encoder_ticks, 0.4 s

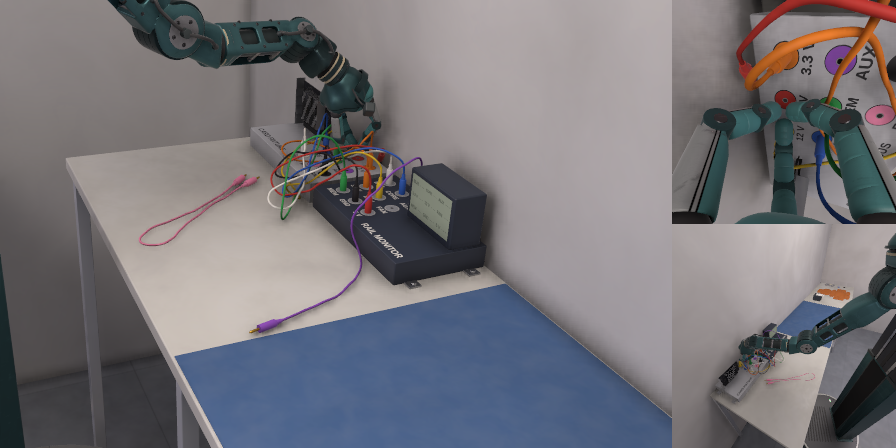R joints 9 34 51 -39 -45 -113, 660 -146 68, 29 -5 -95, -56 80 -21, 6, tips 0 -12 152, 10 6 151, -10 6 151. Torso joints 779. Base. Camera -589 -1072 677, 71 54 -45, 63 -77 6
2155,2436,2633,1599,1541,766,6,0,-12,152,10,6,151,-10,6,151,779,0,0,2048

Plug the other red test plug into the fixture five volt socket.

2140,2523,2529,1607,1456,796,12,0,-14,153,13,7,152,-12,8,152,779,0,0,2048
